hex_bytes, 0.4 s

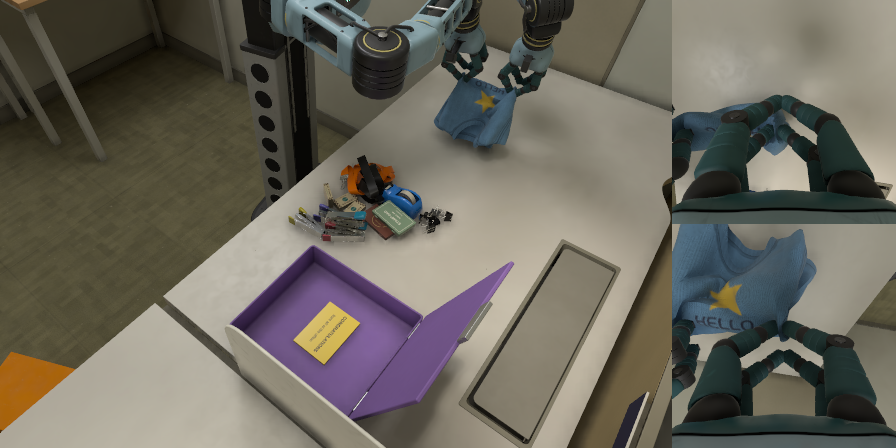R 304 639 1008, 22 96 19, -86 10 50, 0, tips 19 -11 129, 19 6 128, -19 5 128, -19 -6 128. L 423 639 948, 10 96 25, 87 3 -49, 0, tips 19 3 132, 19 -7 133, -19 -17 130, -19 0 131. Base. Camera 1563, 0 77 64, 100 0 0

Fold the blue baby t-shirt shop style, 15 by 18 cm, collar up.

7BB8185C67EA7A7806FFF8008008008008008008008008008008008008397975D17B584C7ECFFF800800800800800800800800800800800800800800800
